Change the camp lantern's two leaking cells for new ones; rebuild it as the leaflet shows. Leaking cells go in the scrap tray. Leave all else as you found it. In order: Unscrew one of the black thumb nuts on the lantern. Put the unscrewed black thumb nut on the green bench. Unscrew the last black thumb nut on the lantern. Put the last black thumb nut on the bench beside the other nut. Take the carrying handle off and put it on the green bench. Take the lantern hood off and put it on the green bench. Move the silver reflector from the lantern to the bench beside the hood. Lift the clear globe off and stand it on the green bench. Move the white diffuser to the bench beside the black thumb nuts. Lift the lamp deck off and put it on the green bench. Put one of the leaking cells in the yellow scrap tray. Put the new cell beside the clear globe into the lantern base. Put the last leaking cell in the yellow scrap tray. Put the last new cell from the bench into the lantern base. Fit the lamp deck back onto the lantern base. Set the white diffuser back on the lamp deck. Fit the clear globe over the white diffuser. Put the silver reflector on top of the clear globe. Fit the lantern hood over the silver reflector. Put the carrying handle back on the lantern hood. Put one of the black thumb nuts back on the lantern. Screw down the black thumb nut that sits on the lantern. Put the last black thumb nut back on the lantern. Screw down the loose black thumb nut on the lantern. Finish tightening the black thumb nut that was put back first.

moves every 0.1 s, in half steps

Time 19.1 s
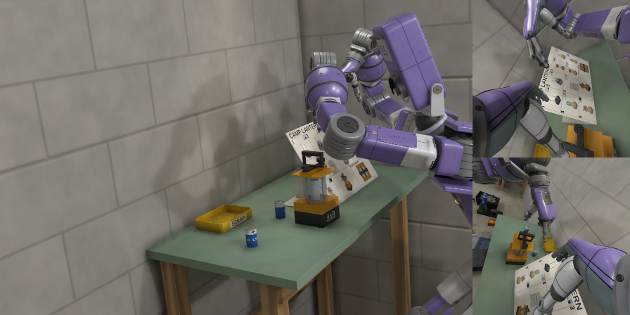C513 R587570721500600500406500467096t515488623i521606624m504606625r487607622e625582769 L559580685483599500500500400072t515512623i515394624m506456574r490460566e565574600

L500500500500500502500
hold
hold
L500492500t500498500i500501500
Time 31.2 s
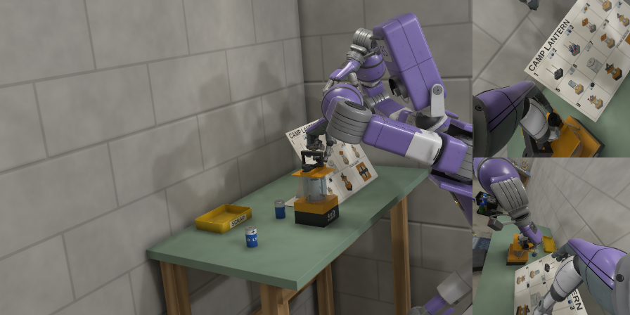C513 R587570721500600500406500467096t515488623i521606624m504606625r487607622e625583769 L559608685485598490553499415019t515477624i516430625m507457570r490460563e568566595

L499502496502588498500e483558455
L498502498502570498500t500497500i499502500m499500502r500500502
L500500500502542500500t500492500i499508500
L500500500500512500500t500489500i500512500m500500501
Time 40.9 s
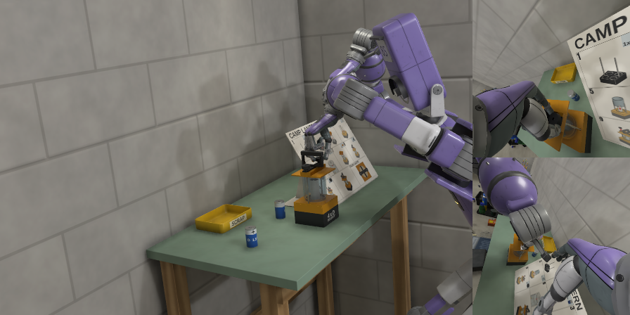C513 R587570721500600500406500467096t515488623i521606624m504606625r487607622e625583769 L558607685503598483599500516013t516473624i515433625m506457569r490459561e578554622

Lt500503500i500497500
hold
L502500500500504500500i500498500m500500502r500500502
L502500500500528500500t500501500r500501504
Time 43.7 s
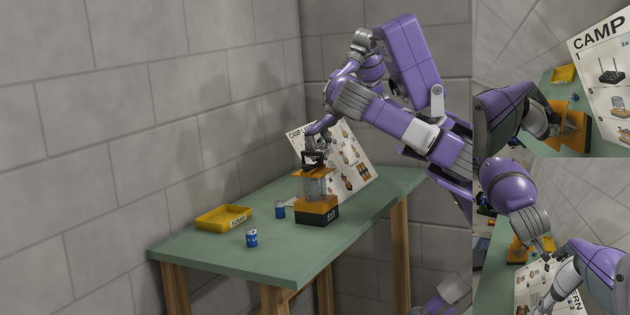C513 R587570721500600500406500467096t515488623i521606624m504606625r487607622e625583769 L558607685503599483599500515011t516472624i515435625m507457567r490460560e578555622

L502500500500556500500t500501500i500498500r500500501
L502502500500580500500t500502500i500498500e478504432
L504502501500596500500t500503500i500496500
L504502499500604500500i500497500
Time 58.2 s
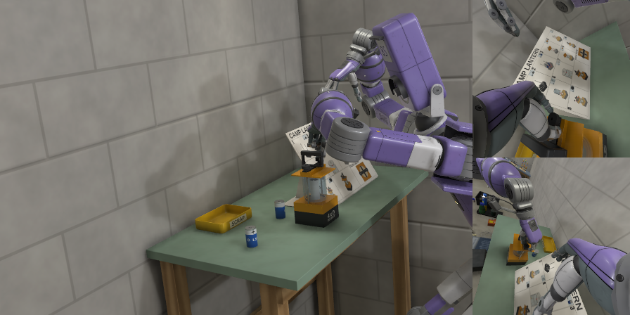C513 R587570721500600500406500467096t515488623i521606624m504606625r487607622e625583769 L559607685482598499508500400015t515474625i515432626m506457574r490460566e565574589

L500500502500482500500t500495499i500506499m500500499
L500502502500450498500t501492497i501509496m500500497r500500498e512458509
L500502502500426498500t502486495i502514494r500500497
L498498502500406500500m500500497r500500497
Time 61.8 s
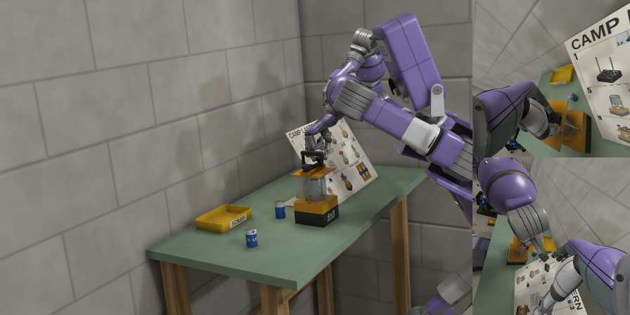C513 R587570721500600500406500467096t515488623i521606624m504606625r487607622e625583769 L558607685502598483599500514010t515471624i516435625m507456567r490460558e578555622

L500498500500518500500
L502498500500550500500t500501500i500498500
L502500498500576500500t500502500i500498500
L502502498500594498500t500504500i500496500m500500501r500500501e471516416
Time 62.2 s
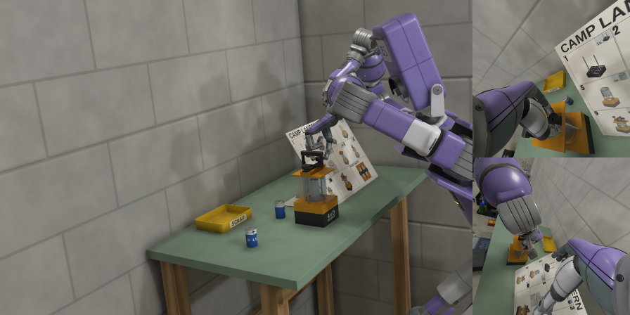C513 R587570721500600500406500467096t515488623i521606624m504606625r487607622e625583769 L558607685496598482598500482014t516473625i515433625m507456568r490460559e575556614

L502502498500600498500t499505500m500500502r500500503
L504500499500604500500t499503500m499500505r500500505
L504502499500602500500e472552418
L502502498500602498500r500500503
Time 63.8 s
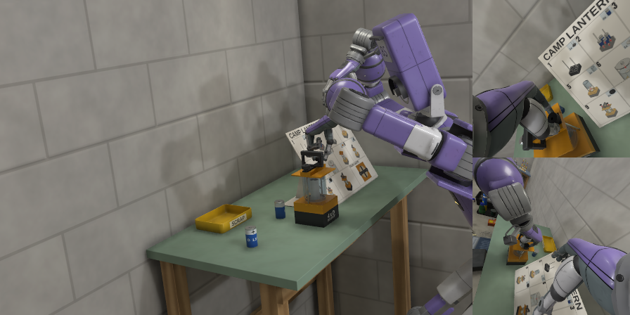C513 R587570721500600500406500467096t515488623i521606624m504606625r487607622e625583769 L558607685494599484592499460009t515470624i515436625m506456568r490460560e573557608

L496498499500410502500
L498498500500426502500t501488497i502511497m500500498r500500498
L500498500500452500500t500495499i500504499m500500499r500501500
L500498500500480500500t500501500i500499500m500500501r500501501
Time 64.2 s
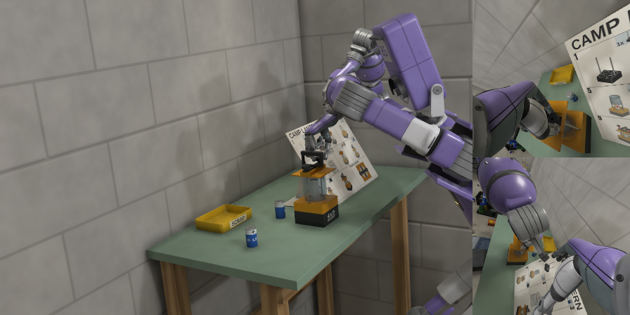C513 R587570721500600500406500467096t515488623i521606624m504606625r487607622e625583769 L558607685503599483599500514010t515471624i516435625m506456566r490459558e578555622

Lm500500502
L500498498t500501500i500498500
Lt500502500i500498500
Lt500505500i500496500r500500501
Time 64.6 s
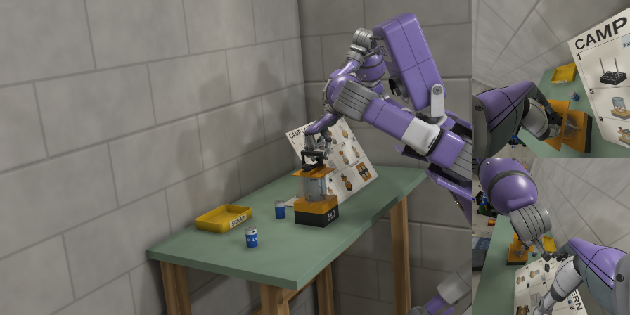C513 R587570721500600500406500467096t515488623i521606624m504606625r487607622e625583769 L558607685503599483599500516014t515474625i516433625m506456568r490460559e578555622

Lm500500502r500500504
Lr500500505
L500500500500508500500m500500505r500500505
L500502500500534500500e494494472
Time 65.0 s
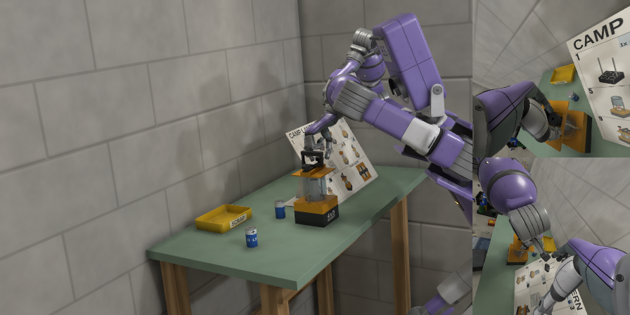C513 R587570721500600500406500467096t515488623i521606624m504606625r487607622e625583769 L558607685502598483599500510019t515477625i516430625m506457572r490460565e578555621

L502502500500562500500m500500502r500500502
L504500499500582500500i499500500m500500502
L504500499500598500500e471520414
L502502498500602500500
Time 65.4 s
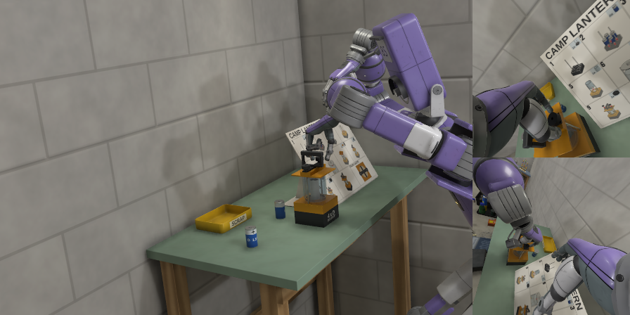C513 R587570721500600500406500467096t515488623i521606624m504606625r487607622e625583769 L558607685491598484586500448019t515477625i515429625m507457574r490460566e573557607

L502500498500600498500
L502500498500604498500e471558422
L501502496500598498500
L500502498502584498500
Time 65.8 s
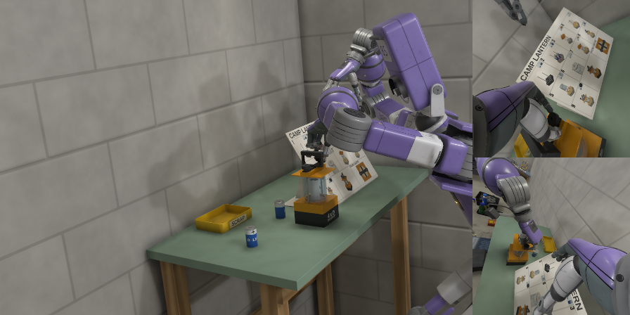C513 R587570721500600500406500467096t515488623i521606624m504606625r487607622e625582769 L559607685483598494528499404019t515477625i515429625m507457574r490460566e567568592

L500500500502564498500t500495500i500504500
L500500500500536498500t500490500i501510500
L500500500500512500500t500492500i501508500
L500500500500498500500t501493498i501507498m500500499r500500499
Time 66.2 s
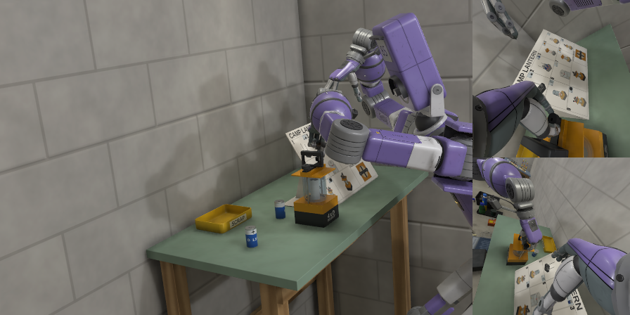C513 R587570721500600500406500467096t515488623i521606624m504606625r487607622e625583769 L559607685482598499506500400011t515472625i515435626m507457574r490460566e565575589

L500500500500488500500t501487496i502512496m500500497r500500497
L500500500500476500500t502481493i503518493
L500496500500460500500t502482494m500500497r500500497e510464508
L500496502500438500500t502481494i502518494m500500497r500500497
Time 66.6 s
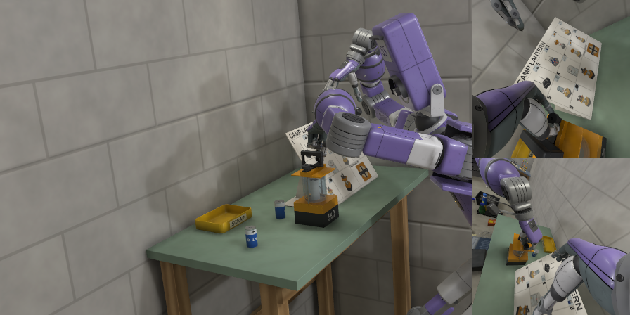C513 R587570721500600500406500467096t515488623i521606624m504606625r487607622e625582769 L559607685483598495530500405009t515470624i516436625m507456571r490460562e566571590

L500496502500420500500i502519494m500500497r500500497
L498496502500406500500m500500497r500500497e526438559
L496496501500398500500
L498498502500394500500m500500497r500499498
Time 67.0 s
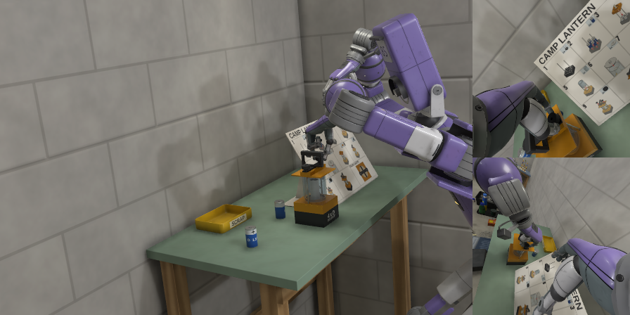C513 R587570721500600500406500467096t515488623i521606624m504606625r487607622e625583769 L558607685491599485585500447009t515470624i515436625m507456567r490460559e571559602

L498500502500396502500e535464595
L496500501500404502500t502482494m500500497r500499498
L498498500500422502500
L498498500500450500500
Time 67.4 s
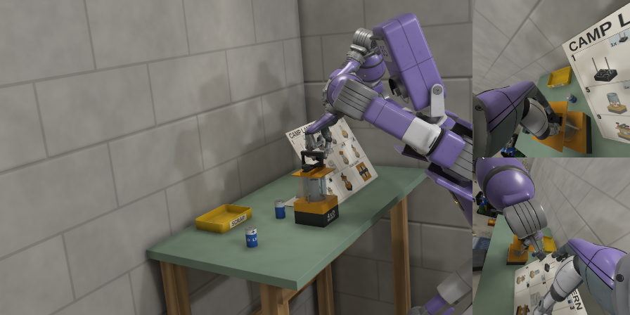C513 R587570721500600500406500467096t515488623i521606624m504606625r487607622e625583769 L558606685502599483600500510009t516470624i515436625m507456564r490459557e577554619

L498500500500476500500m500499499r500498499
hold
hold
R498494510499506506500 L500500500
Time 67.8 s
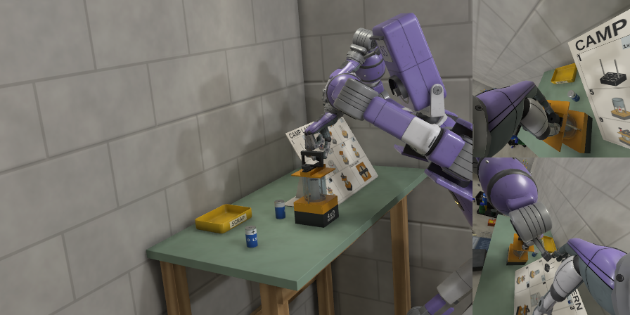C513 R587570721500600500405499467096t515488623i521606624m504606625r487607622e625583769 L558606685503599483599500516009t516470624i515436625m507455563r490457556e578554622

R497490524496512511500
R496496538495516515500
R493504542496518518500
R496506528498512512500 Le491514502
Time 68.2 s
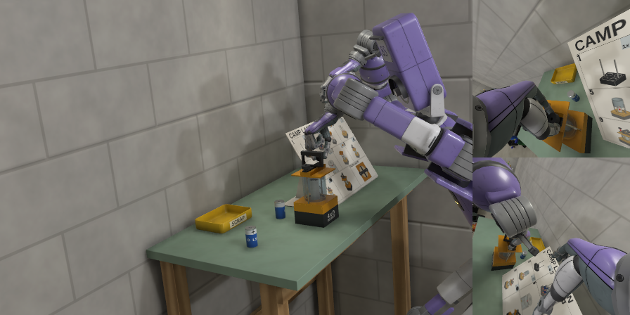C513 R585569729488599497403488479096t515488623i521606624m504606625r487607622e633586771 L558606685502599483599500516009t516470624i515436625m507455563r490457556e578554622

Le479534502
Le474546505
R498500502500502502500 L500500500e478544506
R496506518498508508500 L500490500e492518507
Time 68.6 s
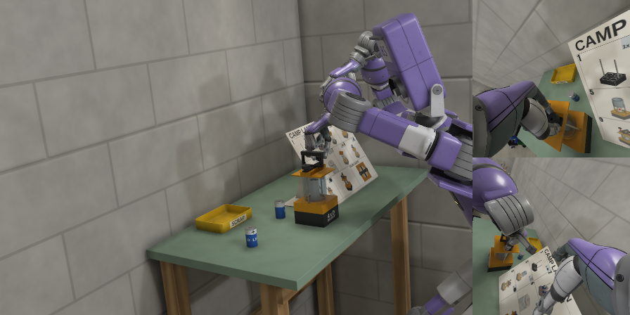C513 R585570730486599497403486481096t515488623i521606624m504606625r487607622e636587771 L558606685503599483599500516009t516470624i515436625m507455563r490457556e574562622

R495512536499516516500 L502478498e509482498
R494518546498522520500 L511460496e526450495
R494522548497522522500 L524446493498502500500e535438491
R496522538500518520500 L546452485500514500500e521456480
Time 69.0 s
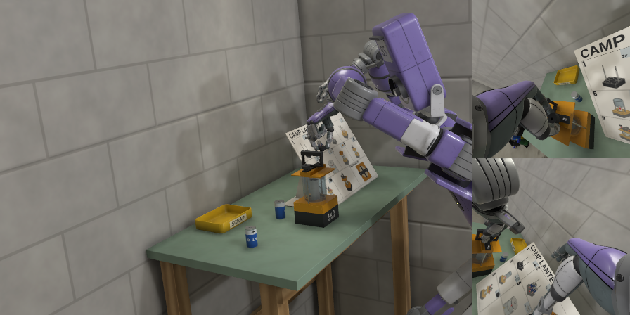C513 R583574740471596498404471496096t515488623i521606624m504606625r487607622e652593771 L562597684502598483599500514009t516470624i515436625m507455563r490457556e578554621

R499522522501514516500 L568472480500526500500
R498516510500510510500 L575498475500532500500
L561510480500528500500e488508479
L528508492
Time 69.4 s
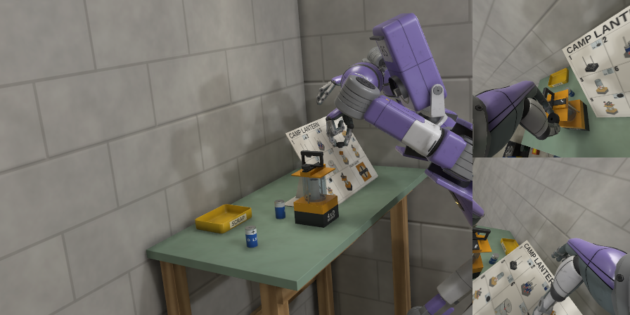C513 R583576742466594500406466501096t515488623i521606624m504606625r487607622e661596770 L576596680498599483600501493009t516470624i515436625m507455563r490457556e578552615

hold
L500500500498500498500
hold
R500500500
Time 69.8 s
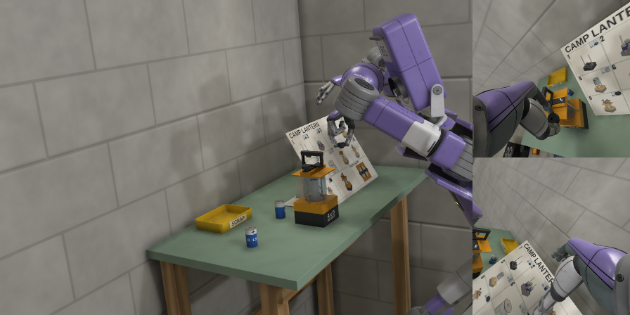C513 R583576742466594500406466501096t515488623i521606624m504606625r487607622e661596770 L576596680499598483600500493009t516470624i515436625m507455563r490457556e577553615

Le493512505
Le486524507
Lt500481494e486524507
L498494498
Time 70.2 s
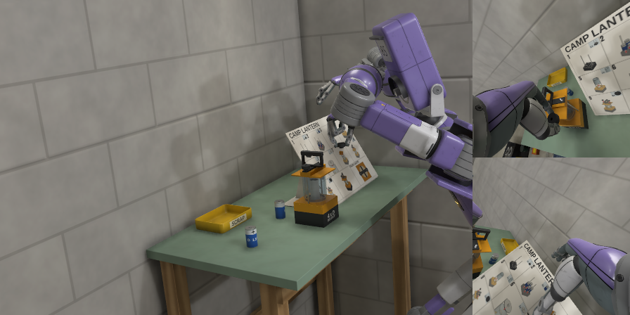C513 R582576742466594500406466501096t515488623i521606624m504606625r487607622e661596770 L576596680499598482600500493009t515470624i515436625m507455563r490457556e575556616

L499486494
L493484474500504500500e499490467
L483490447500510500500e498480430
L476502421500516500500t503482494e502474396
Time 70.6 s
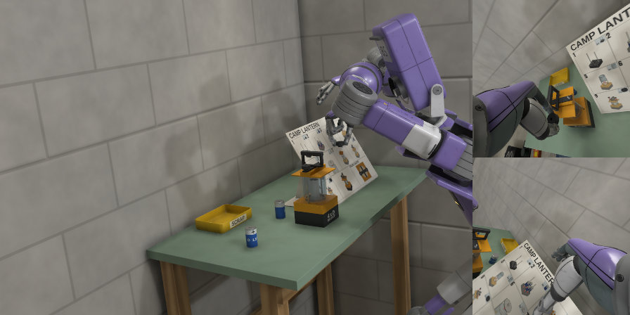C513 R582576742466594500406466501096t515488623i521606624m504606625r487607622e661596770 L573594672498598483599500488009t514470624i515436625m507455563r490457556e575554609

L472512408502518500500e499490379
L474530409500520498500e490520381
L477552417500520498500e485546395
L482574439500518500500e484556419
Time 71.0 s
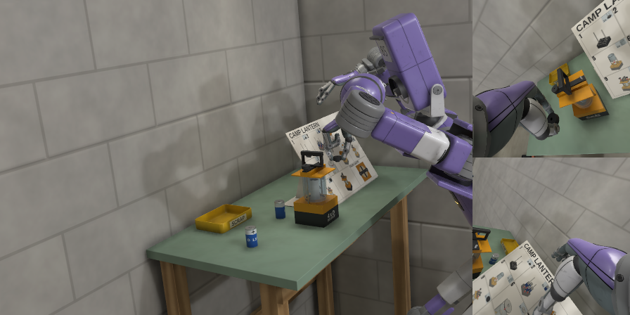C513 R582576742466594500406466501096t515488623i521606624m504606625r487607622e661596770 L568603653495599484596500473009t514470624i515436625m507455563r490457556e573558584

L488588461500516500500e483562445
L494596480498512500500e481558474
L498604491e479554492
L498606498
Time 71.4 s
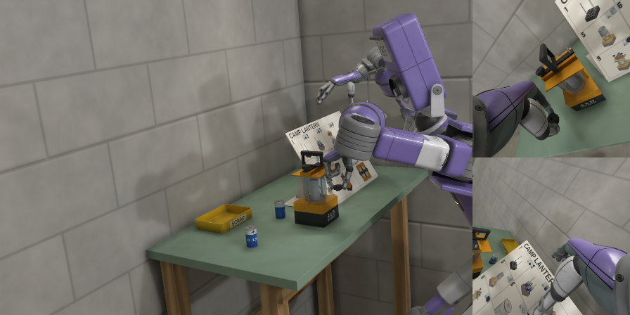C513 R582576742466594500406466501096t515488623i521606624m504606625r487607622e661596770 L566624649494598484594500467009t514470624i515436625m507455563r490457556e569570577

L500602500
L502598500
Re500500500 L502598500e485558511
L500582500e490544508
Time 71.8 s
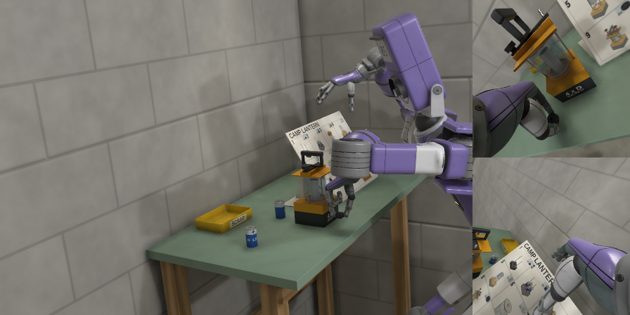C513 R582576742466594500406466501096t515488623i521606624m504606625r487607622e661596770 L567646649495598483594500467009t514470624i515436625m507455563r490457556e565583579

Re500500500 L500562500
L500540500
L500524500
L500512500
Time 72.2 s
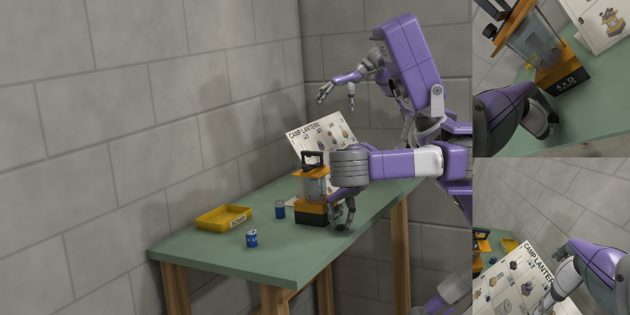C513 R582576742466594500406466501096t515488623i521606624m504606625r487607622e661596770 L567654649494598484594500467009t514470624i515436625m507455563r490457556e564590580

hold
hold
Lt502488497i502512496
Lt500497499i500503499
Lt500501500i500499500
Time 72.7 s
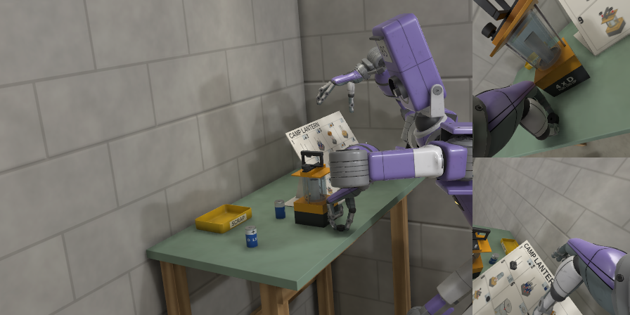C513 R582576742466594500406466501096t515488623i521606624m504606625r487607622e661596770 L567654649494599484594500467011t514471624i515435625m507455563r490457556e564590580

Lt500501500i500499500
Lt500502500i500499500
Lt500502500i500498500
Lt500507500i500493500m500501503r500501502
Li500492500m500500506r500502506
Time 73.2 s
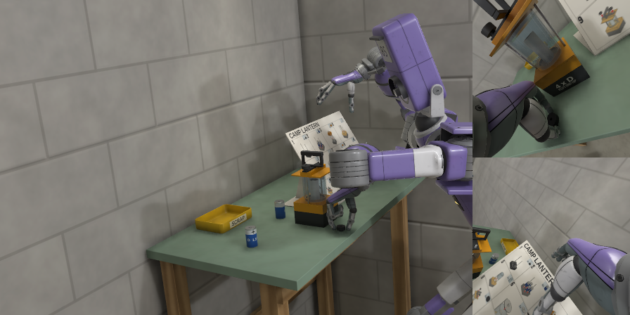C513 R583576742466594500406466501096t515488623i521606624m504606625r487607622e661596770 L567654649494598484594500467019t514477624i515430625m507456565r490458557e564590580

Lt501504500i500493500m500500506r500503507
Li500496500m499500506r500502506
Li500501500m499501505r500500504
Lr500500503
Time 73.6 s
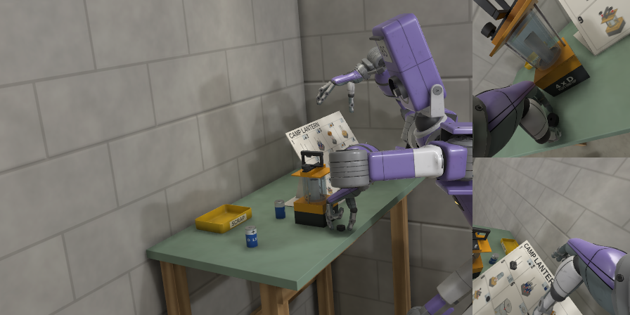C513 R582576742466594500406466501096t515488623i521606624m504606625r487607622e661596770 L567654649494598484594500467023t515479624i515426625m506457573r490460565e564590580

Lm500500502
hold
hold
R500498500e506496499 L500498500e499508494
R502486500e528472492 L500486500e503540486
